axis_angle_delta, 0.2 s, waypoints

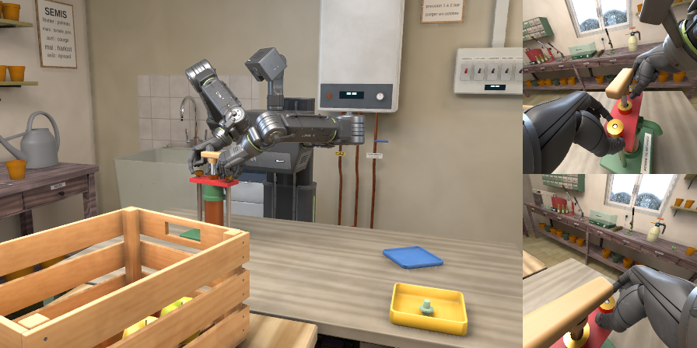R 560 -20 1042, 48 13 -87, 30 -95 3, 20, tips 12 16 104, 12 60 105, 6 37 54, -9 36 48, -19 34 43. L 574 89 1041, -38 -32 -87, -62 79 -2, 20, tips 14 -17 105, 13 -61 106, 5 -37 54, -9 -35 48, -18 -35 43. Base. Camera 1690 729 1302, -88 -42 -20, -43 90 1

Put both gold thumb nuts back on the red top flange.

right position: 0.0 0.0 -0.1; rotation: 0.00 0.01 1.00 21.6; gripper: 2.2; thumb: 0.0 -0.1 0.0; index: 0.0 0.4 0.0; middle: 0.0 -0.1 0.7; ring: 0.0 -0.1 0.3; little: 0.1 -0.1 0.4
left position: -0.1 0.0 0.1; rotation: 0.00 0.00 1.00 21.7; gripper: 2.2; thumb: -0.1 0.1 0.0; index: 0.0 -0.3 -0.1; middle: 0.0 0.0 0.5; ring: 0.1 0.2 0.5; little: 0.0 0.2 0.5
base: 0.0 0.0 0.0
